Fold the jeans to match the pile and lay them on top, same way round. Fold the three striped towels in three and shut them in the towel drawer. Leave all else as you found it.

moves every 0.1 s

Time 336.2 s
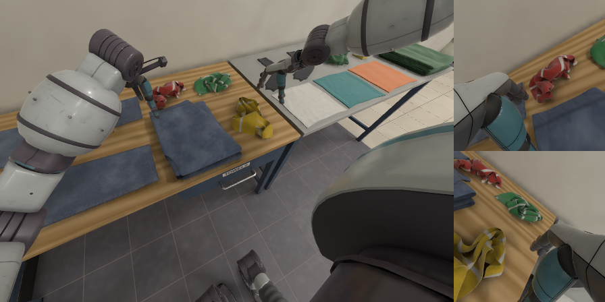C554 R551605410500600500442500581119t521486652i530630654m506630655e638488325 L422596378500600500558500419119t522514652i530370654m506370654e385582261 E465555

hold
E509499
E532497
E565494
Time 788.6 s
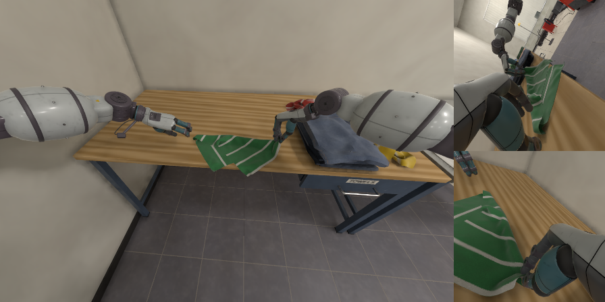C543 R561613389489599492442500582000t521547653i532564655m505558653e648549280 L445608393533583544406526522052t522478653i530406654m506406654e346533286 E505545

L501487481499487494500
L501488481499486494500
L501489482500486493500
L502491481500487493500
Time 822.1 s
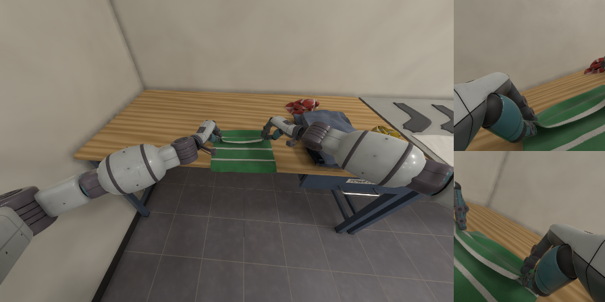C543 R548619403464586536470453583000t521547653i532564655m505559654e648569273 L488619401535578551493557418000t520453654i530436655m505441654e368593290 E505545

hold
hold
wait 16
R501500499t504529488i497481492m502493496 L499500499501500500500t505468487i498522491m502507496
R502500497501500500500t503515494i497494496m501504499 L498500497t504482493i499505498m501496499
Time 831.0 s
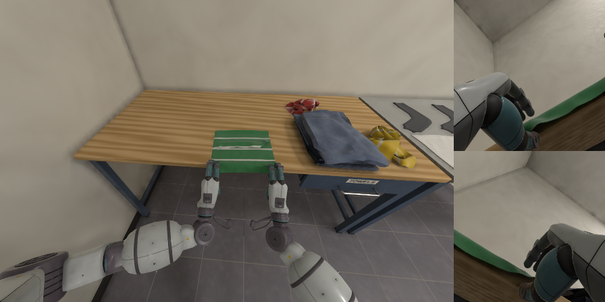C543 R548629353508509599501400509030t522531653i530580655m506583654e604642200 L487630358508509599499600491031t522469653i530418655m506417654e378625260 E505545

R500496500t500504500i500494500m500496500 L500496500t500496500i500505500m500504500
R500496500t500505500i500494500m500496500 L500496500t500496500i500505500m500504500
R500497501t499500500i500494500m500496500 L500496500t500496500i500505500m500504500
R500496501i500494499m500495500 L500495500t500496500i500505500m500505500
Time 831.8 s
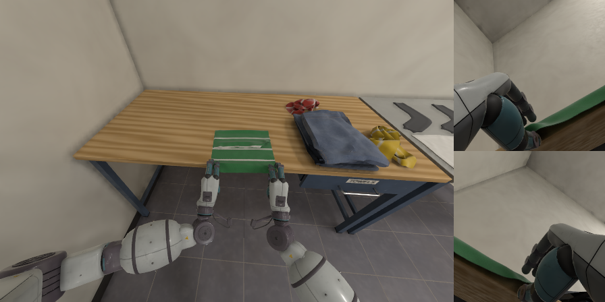C543 R548627353508510599501400510024t521525654i530566655m506572654e604642200 L487627358508510599499600490022t521472655i530431655m506428654e378624260 E505545

R500495501m500495500 L499496500501500500500i500506500m500505500
R501495502501500500500m500495500 L499496500i500506499m500505500
Rm500495500 Li500506499m500505500
R501497501t501513498i500498499m500500499 Lm500505500
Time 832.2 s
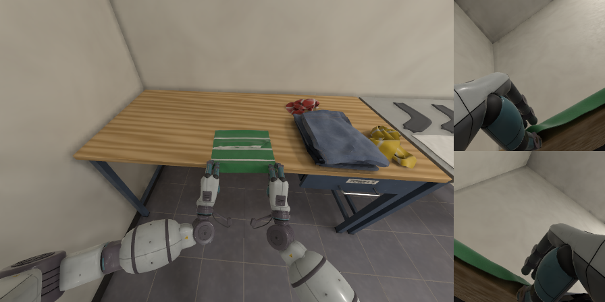C543 R548626354508510599501400510022t521522654i530564654m506566654e604642200 L487626358508509599499600491018t522475655i530438655m506434654e377624260 E505545

Rt501523496i499493497m500499498 Lm500505500
Rt502533493i499487494m501496497 Lt499487498m500501500
Rt503539490i499484493m501493497 Lt500476495i500508497m501503498
Rt503538489 Lt502465491i499514494m501506496
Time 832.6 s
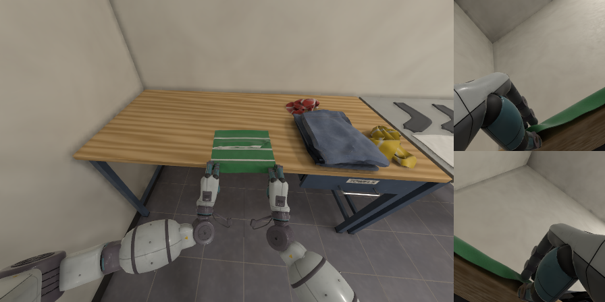C543 R548627353508511599501401510010t521527654i529552649m506563651e604642199 L487626358508510599499600490014t522474655i530441654m506437654e377624260 E505545

Rt503537489m500496499 Lt503458487i499518491m501508495
Rt503536489i500497499m500497499 Li499512494m500506497
Rt503537489i499496499m500497499 Li500507496
Rt503538489i499495499m500496499 Lt503461487
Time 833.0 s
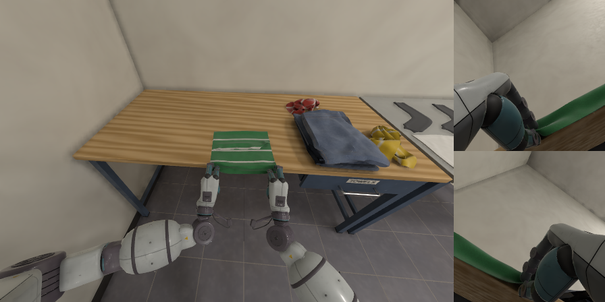C543 R548627353508511599501401511003t521529654i530547648m506559651e604642199 L487627358508510599499599490001t522469654i529451650m506445650e377624260 E505545

Ri499496499m500496499 Lt503460487m500502500
Rt504540488m500495499
Ri499495498m500495499
Ri500495497m501494499 Lt503460487m500502500
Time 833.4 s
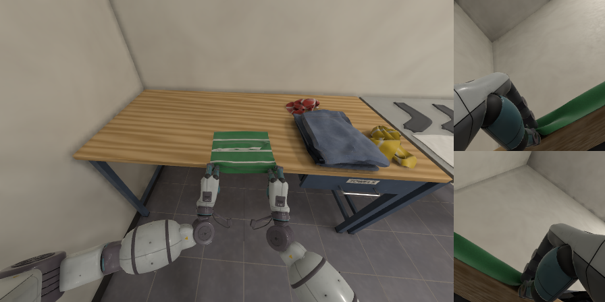C543 R548627353508511599501401511003t521529654i529547649m506558651e604642199 L487627358508510599499599490000t522469654i529450650m506446650e377624260 E505545

Rt504541487m501494498
Rt504542487
hold
hold
R501492499 L500494497
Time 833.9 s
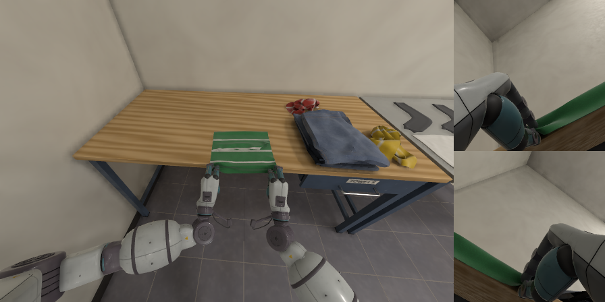C543 R548627353508510599501401510003t521529655i529547648m506557652e604642199 L487627358508510599500599490000t522469655i529450650m506447650e377624259 E505545

R501492496 L499493494
R501492492503500499500 L499493491
R500491490 L498496490502500501500
R500492492 L499499492501500501500t504467488i500514493
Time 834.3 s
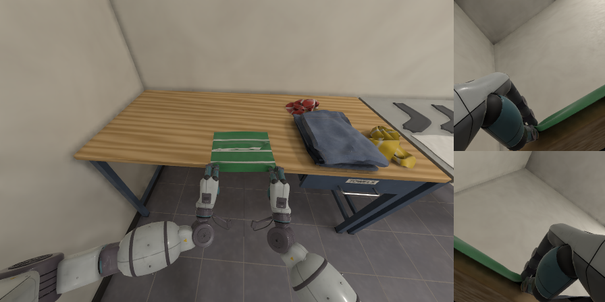C543 R548625351508508599500400508000t519538653i529552651m507555651e605642199 L487625356508508599499600492000t521461654i529444652m506446651e377624259 E505545

R500497497498500500500i500490495m500496499 L499498497498500501500m501503498
R501495501496501500500 L500495501496500500500
R501492502495501500500 L500492501495500500500
R500489501496500500500t506532488 L500490501495500501500
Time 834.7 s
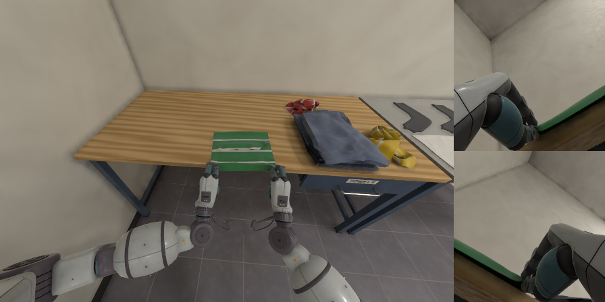C543 R548622351509513599501401513000t518540653i528553651m506555652e604642196 L487623355508514599499599486000t520461654i528444652m507446651e375623259 E505545

R500488502496500500500 L499488502495500501500
R500489503496500500500e490504495 L500489502496500500500e495494504
R500491503497500500500e490504496 L500491502497500500500
R501494502 L500494502
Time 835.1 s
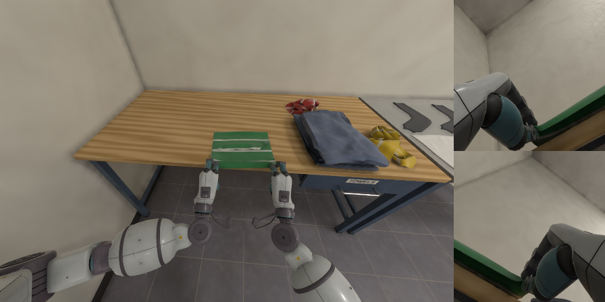C543 R548618352509518598501402518000t518540653i528553651m506556652e600644194 L487619356508519598498598481000t520461654i528444652m507446651e374621260 E505545

R501497501499500500500
L500499500
Rm501495497
Ri500488494
R500500500
hold
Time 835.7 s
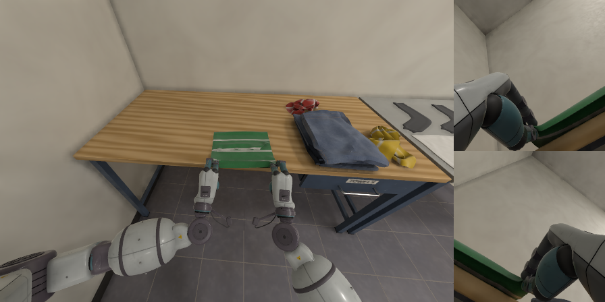C543 R548618352508519598501402519000t518540653i529553651m506556653e599644194 L487618356508519598498598481000t520461654i528444652m507446651e374621260 E505545

hold
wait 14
R501497504497500501500 L500497503497500500500
R501493508494500501500 L500493507493500501500
R500490511491500501500 L500490510491500501500
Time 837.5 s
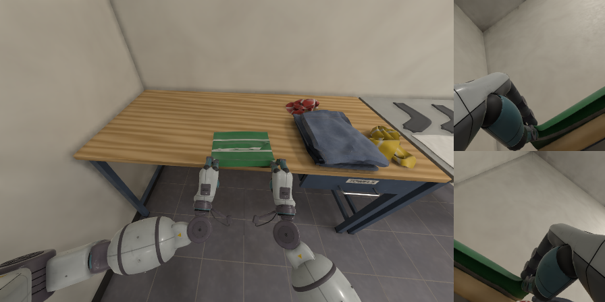C543 R548617353508522597502402522000t519540653i529553651m506556653e596645194 L487618357508522597498598478000t520461654i528444652m507446651e373621261 E505545

R500489513489500501500 L500488511489500501500
R500486513488500501500 L500488512488500501500
R500485514488500501500e521496530 L500487512487501501500
R500486516486500501500 L501487513486501501500
